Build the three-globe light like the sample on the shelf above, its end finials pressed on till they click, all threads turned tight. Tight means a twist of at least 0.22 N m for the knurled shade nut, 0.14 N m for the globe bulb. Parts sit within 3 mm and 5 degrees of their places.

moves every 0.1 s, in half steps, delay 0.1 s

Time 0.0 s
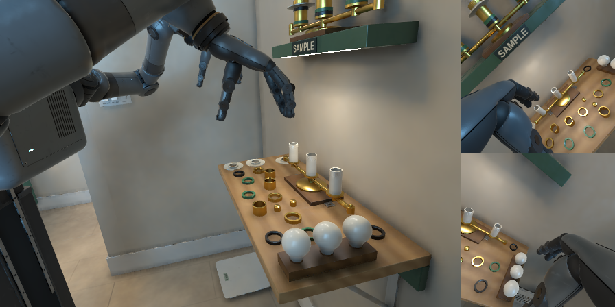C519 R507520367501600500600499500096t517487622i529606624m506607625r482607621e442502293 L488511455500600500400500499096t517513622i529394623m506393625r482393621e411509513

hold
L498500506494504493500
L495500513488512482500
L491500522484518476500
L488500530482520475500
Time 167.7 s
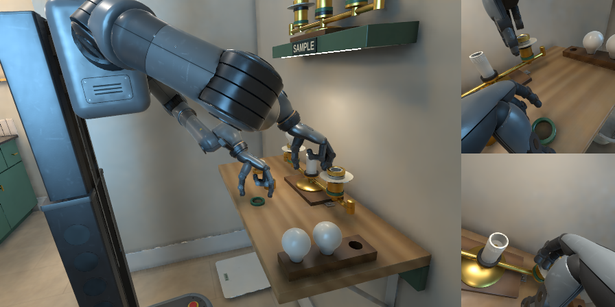C519 R552573424501600500599499486059t516509623i527584624m506584625r487540566e502509341 L510597432491592461401496515047t516497623i527411625m506456575r487460566e436534524

R540502450
R521502429m500503500
R496502422 L500498494
R473502430m500495499
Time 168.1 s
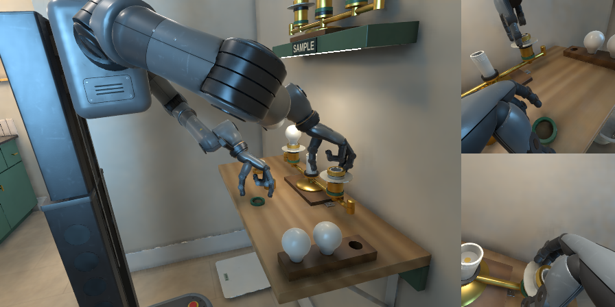C519 R562573414500600500599500487062t516509623i527585624m506590625r487540566e499504334 L511597433490592461401496515047t516497623i527411625m506456575r487460566e436534524

R458502446
R443500476i499492501e478482469 L498500504
R435500505i499491501e488494486
R433500537 L498500504
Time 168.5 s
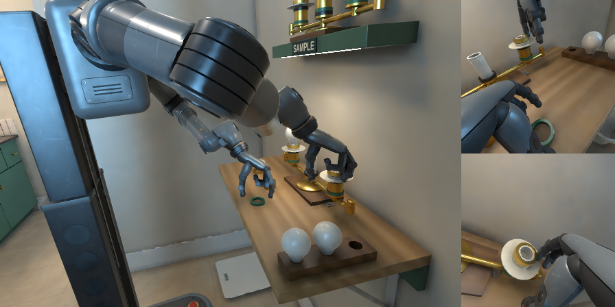C519 R553573404501600500599499485062t516509623i527588625m506585624r487540566e494501327 L511597431490592461401496515047t516497623i527411625m506456575r487460566e436534524

R443500563i499495500 L498500504
R480502578i500500499
R523500581i500502499
R553500550i500503500e532512552
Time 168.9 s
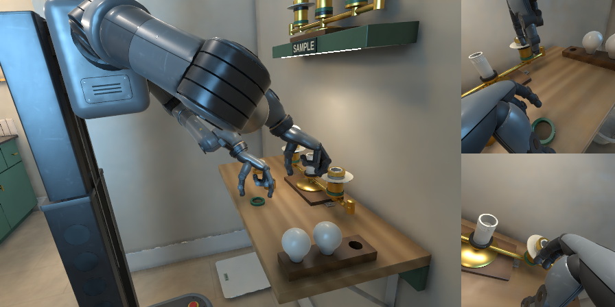C519 R544573417501600500599499486058t516508623i527582625m506585624r487540566e497508334 L510597432491592461401496515047t516497623i527411625m506456575r487460566e436534524

R566500512e522492524 L501500498
R563500483
R553500461m500503501
R531502441m500504501
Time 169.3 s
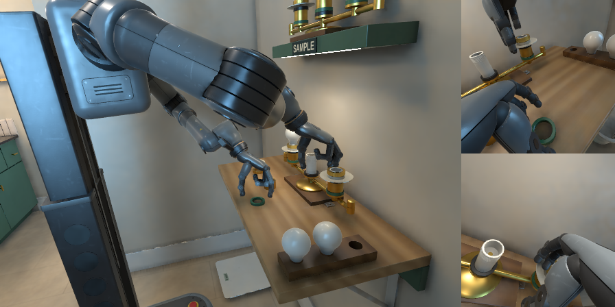C519 R558573423500600501599500487058t516509623i527585625m506582624r487540566e502508341 L510597433491592461401496515047t516497623i527411625m506456575r487460566e435534524

R507504421 L500500496
R483504421
R471500434m500494500
R453500461e476478464
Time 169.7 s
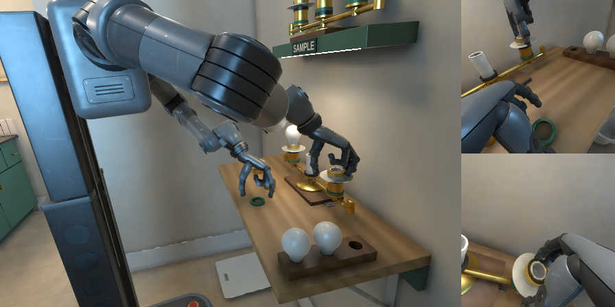C519 R561573410501600501599499487064t516509623i528591624m506588625r487540566e498504333 L511597432490592461401496515047t516497623i527411625m506456575r487460566e436534524

R447500487i499492500 L498500504
R480500485i499491500 L500500504
R525500482i499492500 L500500504
R555502503i500498500
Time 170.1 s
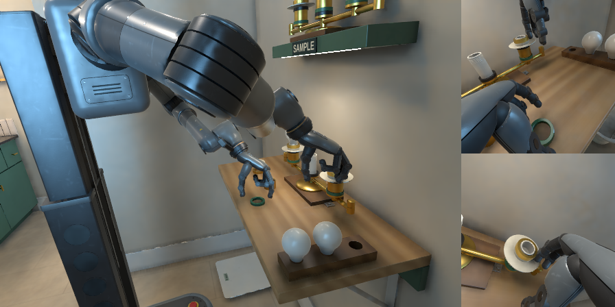C519 R554573403501600500599499486059t516508623i527583624m506585625r487540566e494501326 L510597432490592461401496515047t516497623i527411625m506456575r487460566e436534524

R562502532i500502500
R542498550
R514498549e525514539
R499498528i500501500 L498498499
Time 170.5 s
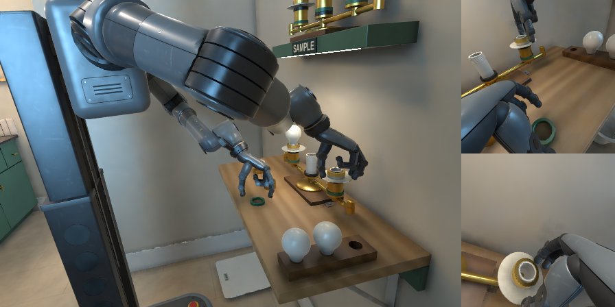C519 R565573409500600500599500486059t516509623i527584624m506585625r487540566e499504333 L511597432490592461401496515047t516497623i527411625m506456575r487460566e436534524

R497498507
hold
hold
hold
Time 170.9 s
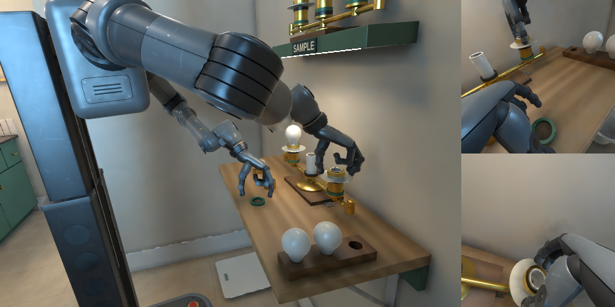C519 R565573413501600500599499486060t516509623i527585624m506585625r487540566e501505336 L510597432491592461401496515047t516497623i527411625m506456575r487460566e436534524

hold
R500500500500462500500t500498500i500503500m500502500
R498500499500422500500 L498500499
R499500497500408500500i500502500
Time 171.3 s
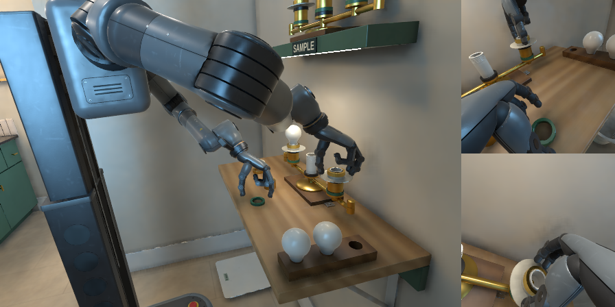C519 R565573413500600500600500497060t516508623i527585624m506585625r487540566e500503334 L511597432490592461401496515047t516497623i527411625m506456575r487460566e436534524

R499500497502408501500e497444475
R500500500502414501500
R499498502500418500500
R499498502500428500500e530432521
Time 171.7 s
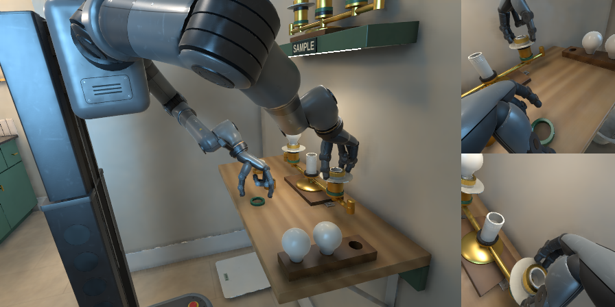C519 R564574413500600499574500567064t516507623i527587624m506587625r487540566e500489329 L510597432490592461401496515047t516497623i527411625m506456575r487460566e436534524

R503498499502442501500
R504498495500452500500
R501498498500456500500
R497498501502470501500
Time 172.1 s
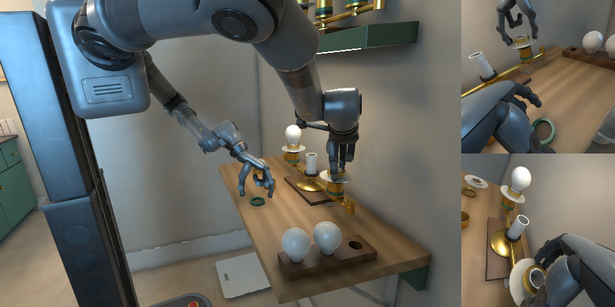C519 R565573413501600500543500590064t516507623i527587624m506587625r487540566e505480333 L510597432490592461401496515047t516497623i527411625m506456575r487460566e436534524

hold
hold
hold
L503518503t501496495i500505493
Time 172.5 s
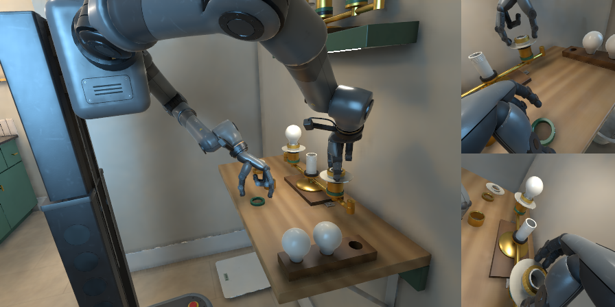C519 R565573413500600501531499595064t516507623i527587624m506587625r487540566e505480335 L510597432490592461401496515047t516497623i527411625m506456575r487460566e436534524

L504536506t501495493
L502538505i500504493
L501532503t500496493i500503493
L500522500t500495493i500504493
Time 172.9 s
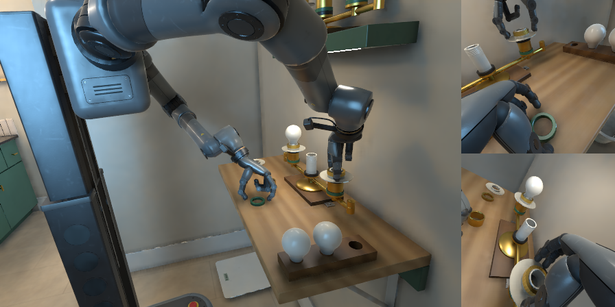C519 R565573413500600500531499595064t516507623i527587624m506587625r487540566e505480335 L511603433490592461401496515039t517492617i527416618m506456575r487460566e435536522

L498520499t500494493i500505493
L502518501t499494495i500505496
L502512501500500500500t498494497i499505498
L501508503t498494499i500504499
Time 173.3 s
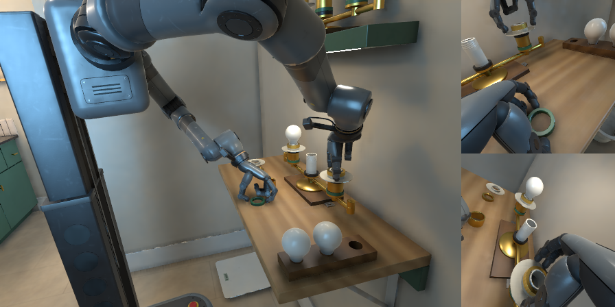C519 R564573413500600500531499595064t516507623i527587624m506587625r487540566e505480335 L511606433490592461401496515031t519486608i527422609m506456575r487460566e435537521

Lt498495500i499505500
Lt499499500i500501500
Lt499496500i500503499m500500497r500500498
L501498503i500503499r500500497
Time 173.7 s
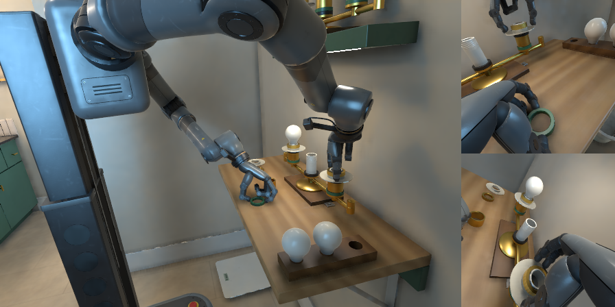C519 R564573413500600500531499595064t516507623i527587624m506587625r487540566e505480335 L511606432490591461401496515026t518483607i527425609m506456575r487460566e435537521

L501488503i500504499m500500497
L503472503500492500500m500500497r500500497e499494508
L509458504500484500500
L523444507500480500500t501496499i500504499m500500497r500500497
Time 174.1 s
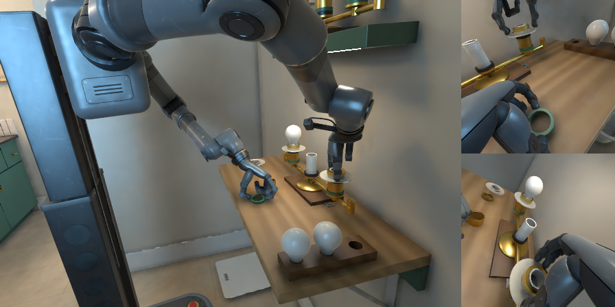C519 R565573413500600500531499595064t516507623i527587624m506587625r487540566e505480335 L512602433492592461401495511026t517483608i527425609m506456571r487460563e434536522

L536432513500480500500
R500500500 L551426519500482500500m500500497r500500497
L564426524500482500500e537478505
L572430526500480500500e543476501
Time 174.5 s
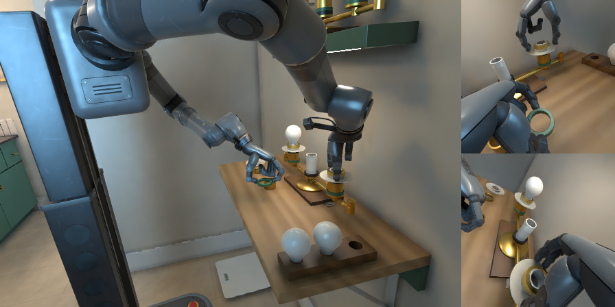C519 R564573413500600500531499595064t516507623i527587624m506587625r487540566e505480335 L519589436497592460400496498025t517482608i527425609m506456568r487460560e436535522

L578434526501480498500m500499498r500499499e545478495
L580444527501482498500
L584452528500482500500
L584466527500480500500
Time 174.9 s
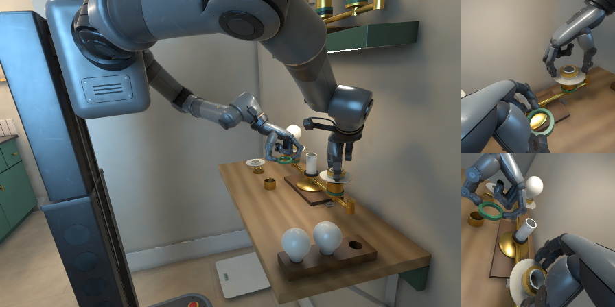C519 R565573413500600500531499595064t516507623i527587624m506587625r487540566e505480335 L539574443504591460402496481026t517482607i527425609m506455565r487459558e449529520

L577480523503480499500
L560494516501480498500e532492474
L543502511501482498500
L522502505501488498500
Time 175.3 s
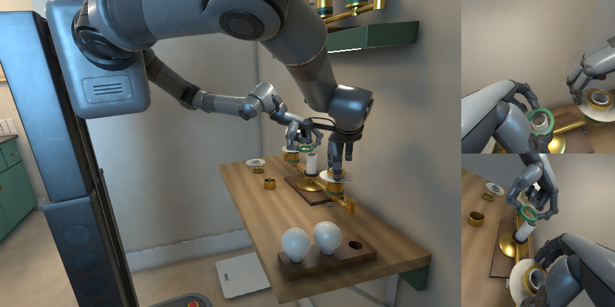C519 R565573413500600500531499595064t516507623i527587624m506587625r487540566e505480335 L554571447509592461406495467026t517482607i527425609m506455565r487459558e456527514

L506500502
hold
hold
L501512503t502496499r500499500
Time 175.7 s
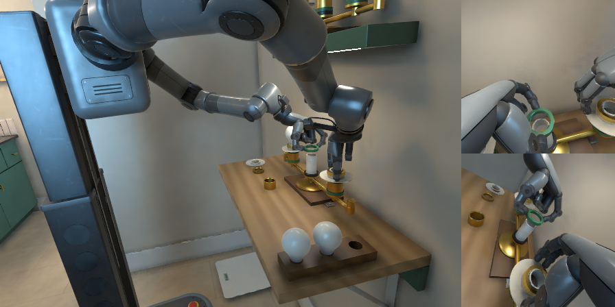C519 R565573413500600500531499595064t516507623i527587624m506587625r487540566e505480335 L556571447511592461407496464026t517482607i527425609m506455565r487459558e456527514

L502522505
L501524503
L500522500
L499532502
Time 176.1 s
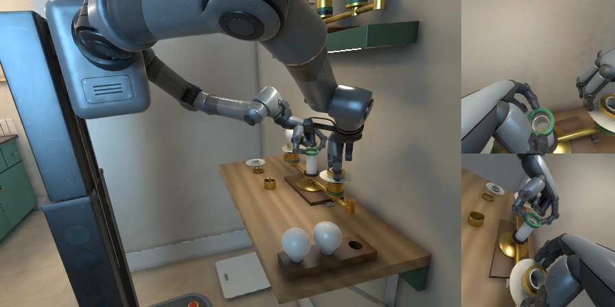C519 R565573413500600500531499595064t516507623i527587624m506587625r487540566e505480335 L556575448511592461407496464026t518482607i527425609m506455565r487458558e456529513

L499544502
L500556500
L500560500e496512483
L500544500
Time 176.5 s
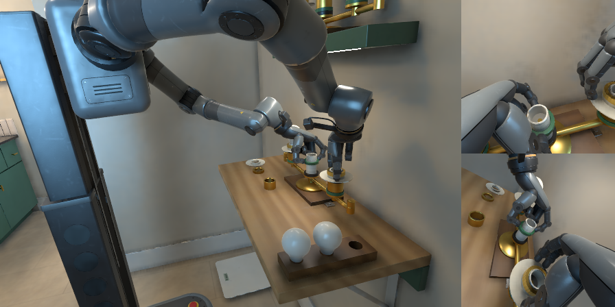C519 R565573413500600500531499595064t516507623i527587624m506587625r487540566e505480335 L556586448511592462407496464026t519482607i527425609m506455565r487458558e454532509

L500522500
L499508502
hold
hold
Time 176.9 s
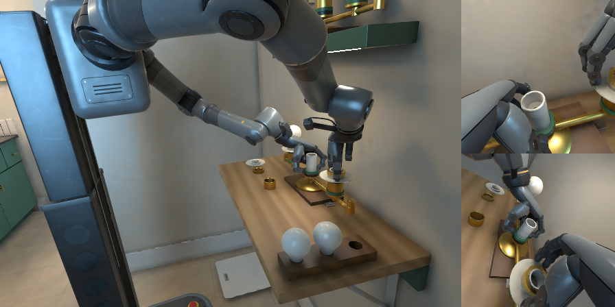C519 R565573413500600500531499595064t516507623i527587624m506587625r487540566e505480335 L556591448511592461407496464026t519482607i527425609m506455565r487458558e454532508

L500494500t501498500i500502500
L500488500t499500500i500501500
L500470500t500501500i500499500
L498450499t500502500i500498500
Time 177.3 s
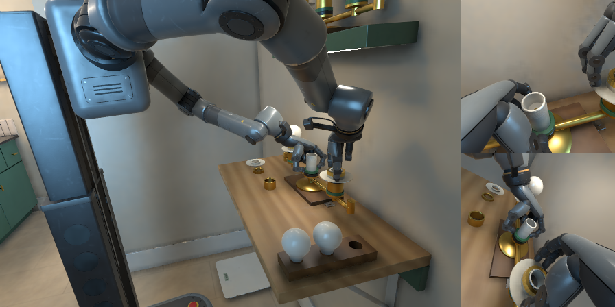C519 R565573413500600500531499595064t516507623i527587624m506587625r487540566e505480335 L556590448511592462407496464026t519482608i527424609m506455565r487458558e454532509

L498430499t500503500i500498500
L492418499502502501500t500503502i500497502e510476528
L461424499504508500500t499508509i500492509m500501504r500501503e496478542
L428442502508514501500t499511514i500489514m500500506r500501505
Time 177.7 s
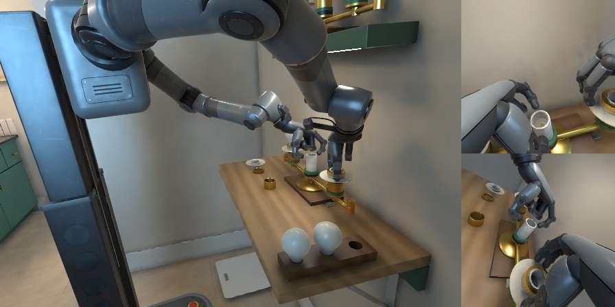C519 R565573413500600501531499595064t516507623i527587624m506587625r487540566e505480335 L555573448511592462406497465031t518486609i527421611m506455565r487458558e454528516

L412456518510518502500t499509512m500500506r500501505
L413464537511518500500i500496506m500500506r500501505
L422476558511518500500r500501504
L431488573510518502500t500501501e437462573
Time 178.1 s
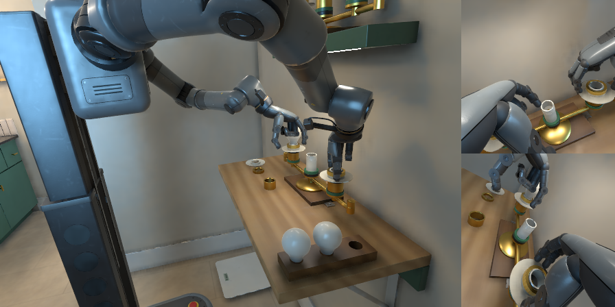C519 R564573413500600501531499595064t516507623i527587624m506587625r487540566e505480335 L537563454508595468403500477046t517496622i528410624m506456573r487459565e443524530

L443500585510518502500m500500501
L453508591511518500500
L460516592511518500500
L465522594511518500500
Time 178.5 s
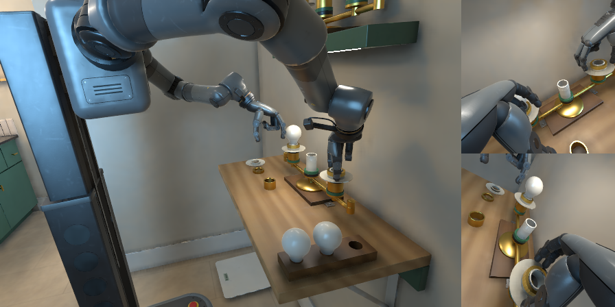C519 R565573413500600501531499595064t516507623i527587624m506587625r487540566e505480335 L525563473504597476400502490047t517497623i527410624m506456574r487460566e428514544

L471530594511518500500
L477536592511518500500
L482544590511516500500e469452522
L485550587511516500500e479462515
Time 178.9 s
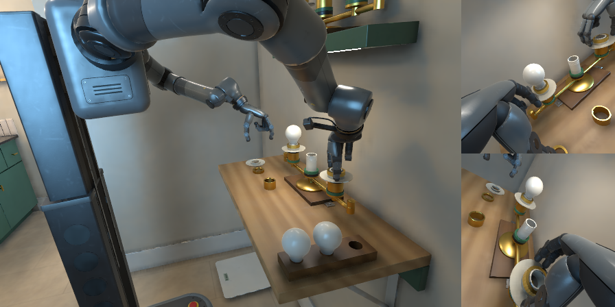C519 R564573413500600501531499595064t516507623i527587624m506587625r487540566e505480335 L519570494502599484400502505047t517497623i527410624m506456574r487460566e418504551

L488558582511518500500
L489566573511518500500
L494568560512516498500
L497570544512516498500
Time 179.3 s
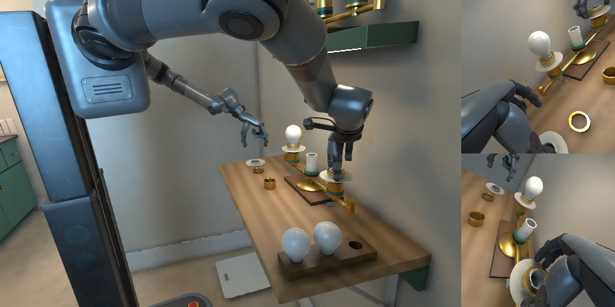C519 R565573413500600500531499595064t516507623i527587624m506587625r487540566e505480335 L516584512500600492402502518047t517497623i527410624m506456574r487460566e416501551

L496562524511518500500
L498546510511516500500
L501524503507510499500
L500508500
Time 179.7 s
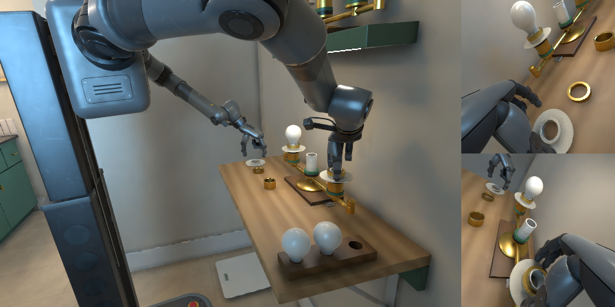C519 R565573413500600500531499595064t516507623i527587624m506587625r487540566e505480335 L516596517500600500405500530047t517497623i527410624m506456574r487460566e419504550

hold
hold
R500498500t500503500i500497500m500497500
Rt500509500i499491500m500491500
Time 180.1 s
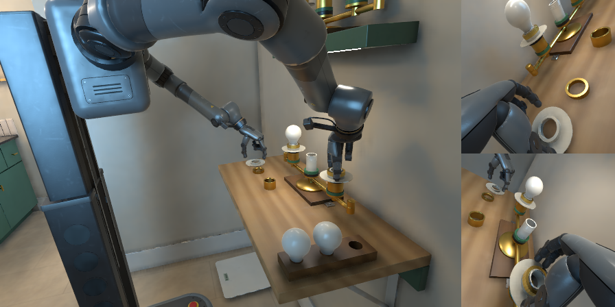C519 R565573413500600500531499595063t516507623i527587624m506587625r487540566e505480335 L516596517501600500405500531047t517497623i527410624m506456574r487460566e419504550

Rt500513500i499487500m500488500
Rt500512500i499488500m500488500
R500502500t500510500i499493500m500494500
R500502500500504500500t501497500i500501500m500494500
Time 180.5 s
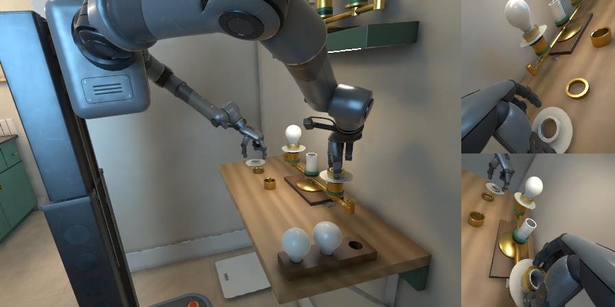C519 R565573413500600500531499595041t516517624i526575625m506575625r487540566e505480335 L516596517501600500405500531047t517497623i527410624m506456574r487460566e419505550

R501502498498522499500t501510498i500494499m500494498r500500499e496496494
R501502498498540499500t503524494i499487497m500488495r500500497e487508484
R497502501500546500500t504536489i499482496m500484493e480532476
R497500503502552501500r500500497e469558470
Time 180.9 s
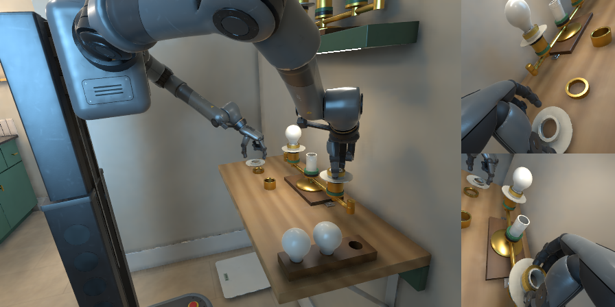C519 R565573413500600499553501585038t516518623i526573624m506573624r487540564e503483331 L516596517501600500405500531047t517497623i527410624m506456574r487460566e419505550

R497500503502564501500t504536489i498481496m500482495r500500497e465578475
R499500502501578498500r500500497
R499500502499588497500m500482494r500500497
R500500500498594499500
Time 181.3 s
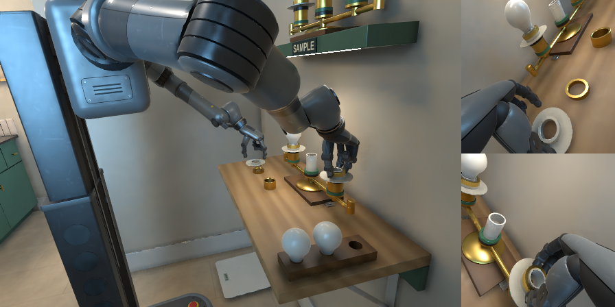C519 R565573413500600500586500550038t515519623i526573625m506573625r487540561e498495328 L516596517501600500405500531047t517497623i527410624m506456574r487460566e419504550

R500500500500596500500t506532490i499483495m500483494r500501497
R500500500500598500500t506531492i499484496m500485495e518550551
R500498500498598499500t506529492i499485496
R500498500498594499500t505529492m500486495r500501499
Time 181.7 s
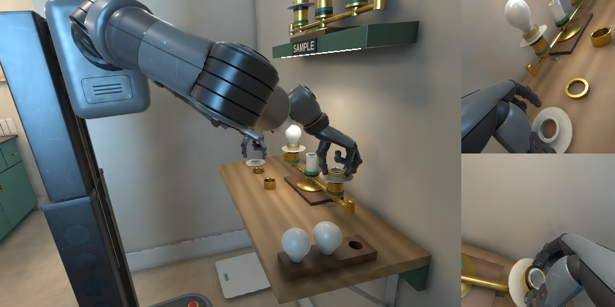C519 R565573412500600501596500471038t516518623i526573625m506572625r487541558e500510339 L516596517501600500405500531047t517497623i527410624m506456574r487460566e419505550

R498498499498562499500
R498498499497524501500t505528493r500501499
Ri499485497r500501499
R498498499500502500500t506529492
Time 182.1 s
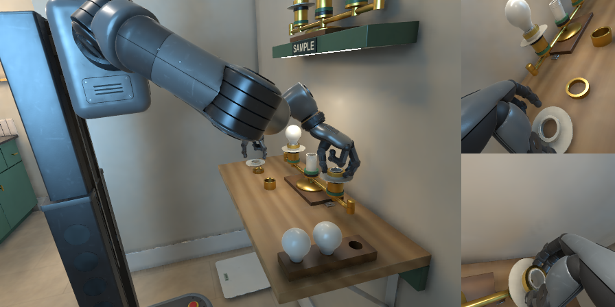C519 R565573412500600500584500446038t515518623i526573625m506573625r487542557e501514346 L516596517500600500405500531047t517497623i527410624m506456574r487460566e419504550

hold
Rt505525494i499487497m500488496
Rt502510499i500494499m500495499
R500496500t500499500i500501500m500500501
Rt500499500m500501500
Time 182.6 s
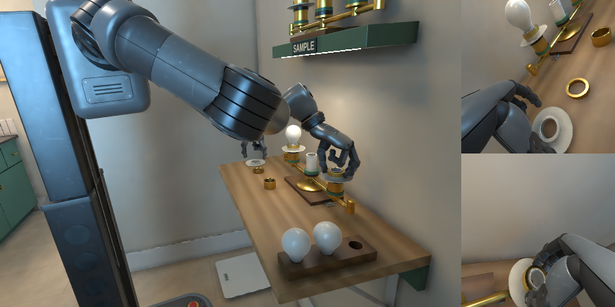C519 R565573412500600500584500445039t515518623i526574625m506573625r486543556e501515346 L516596517500600500405500531047t517497623i527410624m506456574r487460566e419504550

R498498499500498500500t500499500i500502500m500502500
R498500499500468500500t500499500i500502500m500502499
R500502500500430500500t500496500i500504500m500504500r500500501e488462445
R500502500500410500500t501492500i501509500m500509500r500499505
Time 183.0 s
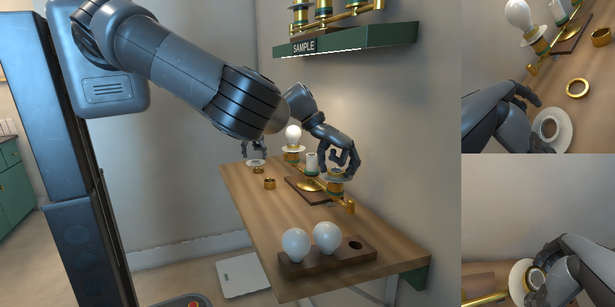C519 R565573413500600500589500454043t515516624i526576625m506576625r486543556e501513343 L516596517500600500405500531047t517497623i527410624m506456574r487460566e419504550

R498500499502404501500t502490500i501511500m500511500r500497506
R496500498502404501500t502493500i501508500r500498507
R497500501502404501500r500499505e492440462
R499500502502410501500r500500504
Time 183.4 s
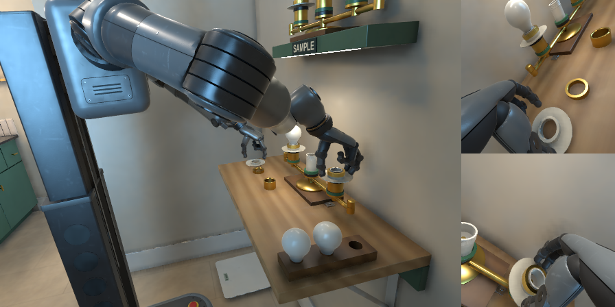C519 R565573412500600499597500523063t516507624i527586625m506586625r487540562e497503331 L516596517501600500405500531047t517497623i527410624m506456574r487460566e419504550

R500500500502416501500
R501498498502434501500
R503496499503468499500t500501500
hold
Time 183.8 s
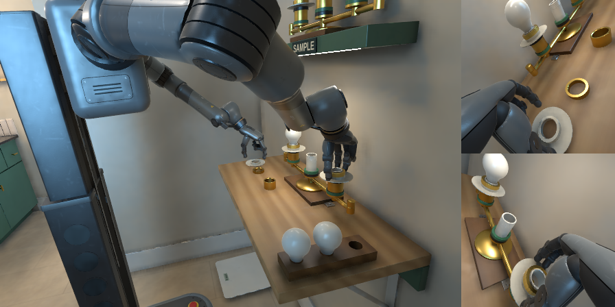C519 R565573413500600500566500575065t517506624i527587625m506587625r487540566e499490329 L516596517500600500405500531047t517497623i527410624m506456574r487460566e419504550

hold
Rt500503500i500499500m500498500
Rt500508500i499493500m500492500
Rt500512500i499489500m500488500
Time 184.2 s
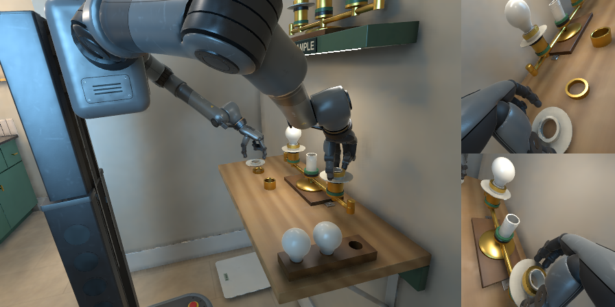C519 R565573413501600500563499577064t517507624i527587625m506587625r487540566e499490329 L516596517501600500405500531047t517497623i527410624m506456574r487460566e419504550

Rt500512500i499489500m500488500
Rt500510500i499488500m500489500
R500500500500506500500t500497500i499494500m500494500
R500502500499536502500t500499500i500499500m500498499e485538494
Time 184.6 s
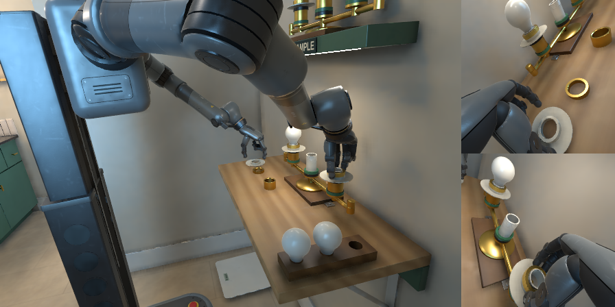C519 R565573413501600500564499577041t517517624i526574625m506574626r487540566e499490329 L516596517501600500405500531047t517497623i527410624m506456574r487460566e419504550

R500502500499570502500t501513497i500494498m500493497r500500499
R500500496498588499500t502528494i499487497m500486495r500500497
R500498496499594497500t504536489i499482495m500481493
R500498500501598498500r500500497
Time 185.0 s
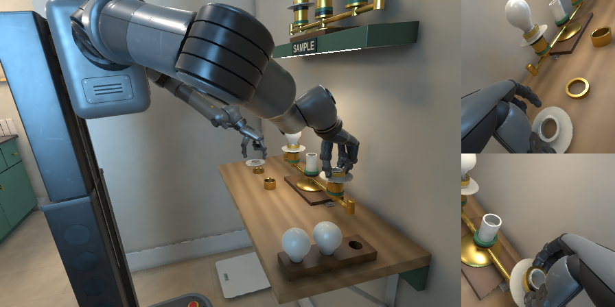C519 R565573413500600500594500535039t514518623i526573625m506574625r487540564e496504330 L516596517500600500405500531047t517497623i527410624m506456574r487460566e419504550

R501498498498596499500t509535489i498480494m500480493r500500497e515554552
R500496496498566499500i498480495
R499496497498528499500t513536489i498481495r500500497
Rt511533490i498482495r500500497
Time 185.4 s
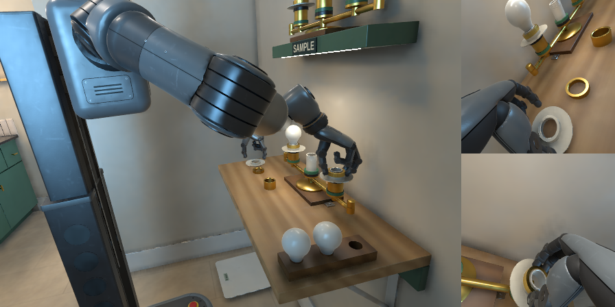C519 R565573413500600501598500480037t511519623i526571624m506574625r487540561e498512338 L516597517500600500405500531047t517497623i527410624m506456574r487460566e419505550

Rt511531491i499484496m500481494
Rt510526494i499487497m500484495
R498490495t504511498i499494499m500493498
R496480494t499500500i500500499m500501500r500500501
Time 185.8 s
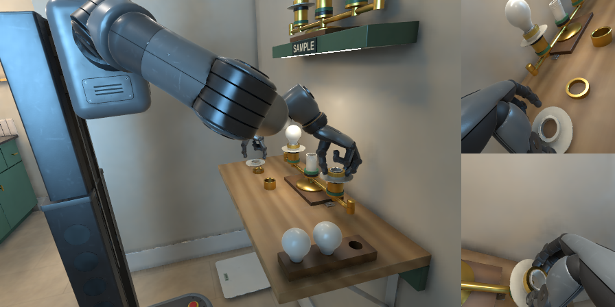C519 R565573413500600500598500479038t513519623i526572625m506574625r487540559e498511338 L516597517500600500405500531047t517497623i527410624m506456574r487460566e419505550

R484466498500492500500t498499500i500501500
R463456500500480500500t498499500m500502500
R437472517500472500500t500496500i500503500m500504500r500500502
R420492540500468500500t503492500i501509500m500509500r500500504
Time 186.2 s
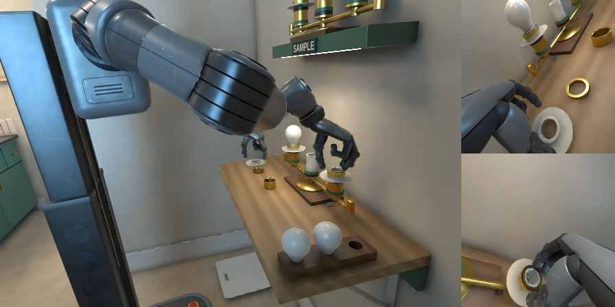C519 R560566413501600500599499488040t512517623i526573625m506575625r487540560e496508333 L516596516501600500405500531047t517497623i527410624m506456574r487460566e420505550

R418512561500464500500t504489500i501512500m500512500r500500505e496508500 L501500503
R424526572500462500500t503492500i501510500m500508499r500500505e502518516
R432536576500462500500t502496500e506528528 L499500502
R435542577501462503500m500501500r500500502
